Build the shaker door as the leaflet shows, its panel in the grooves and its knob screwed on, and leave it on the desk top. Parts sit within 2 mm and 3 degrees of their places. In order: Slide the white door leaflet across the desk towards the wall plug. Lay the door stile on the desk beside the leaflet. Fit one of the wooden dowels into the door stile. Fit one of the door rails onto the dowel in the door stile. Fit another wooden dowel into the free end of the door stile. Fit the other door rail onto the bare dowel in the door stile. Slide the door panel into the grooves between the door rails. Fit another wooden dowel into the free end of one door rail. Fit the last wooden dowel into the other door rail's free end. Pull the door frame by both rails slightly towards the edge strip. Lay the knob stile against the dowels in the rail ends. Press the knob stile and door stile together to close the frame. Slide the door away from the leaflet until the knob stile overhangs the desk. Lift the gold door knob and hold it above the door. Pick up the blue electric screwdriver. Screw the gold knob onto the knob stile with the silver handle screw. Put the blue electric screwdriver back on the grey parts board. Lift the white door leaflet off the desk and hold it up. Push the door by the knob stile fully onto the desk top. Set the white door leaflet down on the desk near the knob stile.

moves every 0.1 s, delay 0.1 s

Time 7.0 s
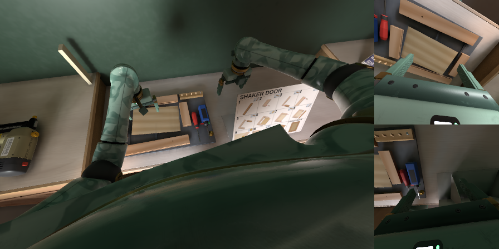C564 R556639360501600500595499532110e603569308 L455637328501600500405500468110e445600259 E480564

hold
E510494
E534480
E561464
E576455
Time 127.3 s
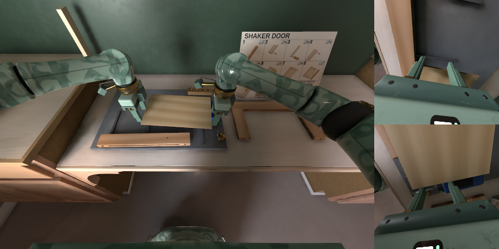C553 R530611339493600501509499600055e588562295 L457611345508600500509500600056e398543297 E500553

B491434499
B491432499
B491431498
B490431499
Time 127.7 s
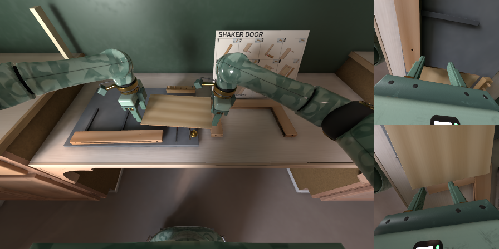C553 R530611339493600501509499600055e588562295 L457611345508600500509500600056e397543297 E500553

B490432499
B491433499
B491435499
B491437499
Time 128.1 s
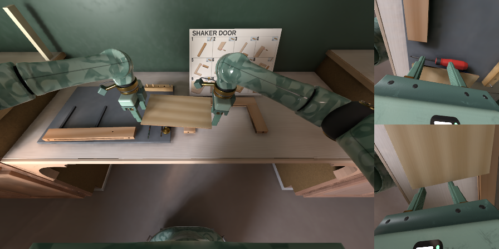C553 R530611339493600501509499600055e588562295 L457611345508600500509500600056e397543297 E500553

B492439499
B493442499
B493446499
B493451499
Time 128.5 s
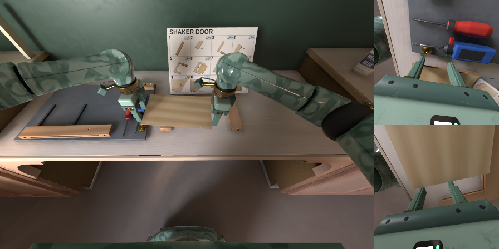C553 R530611339493600501509499600055e588562295 L457611345508600500509500600056e398543297 E500553

B493456499
B494460499
B495465499
B497471500
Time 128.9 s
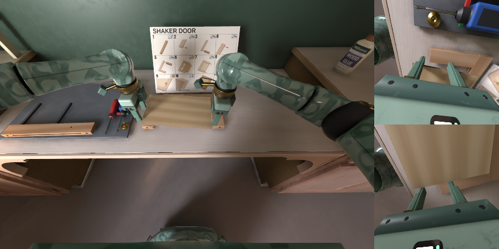C553 R530611339493600501509499600055e591562294 L457611345508600500509500600056e401543297 E500553

B497478500
B498484500
B498489500
hold
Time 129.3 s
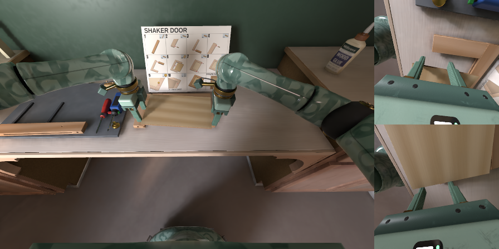C553 R530611339493600501509499600055e590562294 L457611345508600500509500600056e400543297 E500553

hold
hold
hold
hold
